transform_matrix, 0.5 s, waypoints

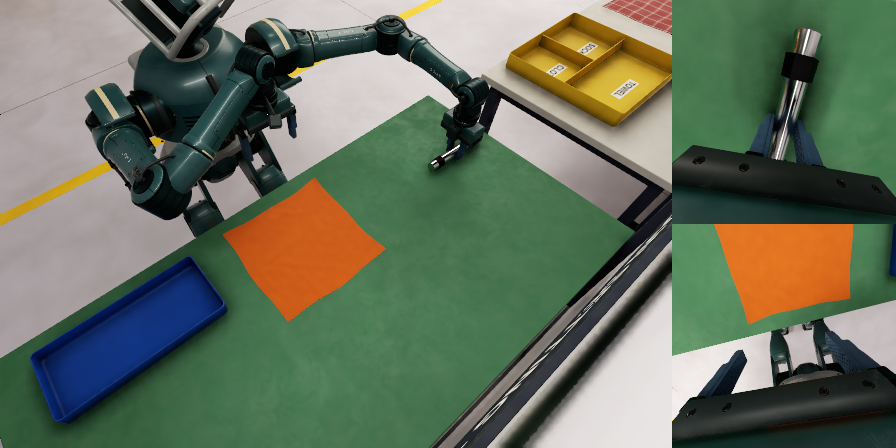R 285 44 1067, 0 0 -100, 0 -100 0, 110. L 470 527 877, -1 1 -100, 100 -1 -1, 27. Base. Camera 944 -257 1755, -46 33 -82, 61 79 -2
right matrix: 1.000 0.000 0.000 0.285 0.000 -1.000 0.000 0.044 0.000 0.000 -1.000 1.067; gripper: 0.110
left matrix: 0.006 1.000 -0.012 0.470 1.000 -0.006 0.009 0.527 0.009 -0.012 -1.000 0.877; gripper: 0.027
base: 0.000 0.000 0.000

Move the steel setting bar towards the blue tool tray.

right matrix: 1.000 -0.022 0.000 0.289 -0.022 -1.000 0.000 0.040 0.000 0.000 -1.000 1.066; gripper: 0.070
left matrix: 0.005 1.000 -0.007 0.471 1.000 -0.005 0.014 0.524 0.014 -0.007 -1.000 0.891; gripper: 0.000
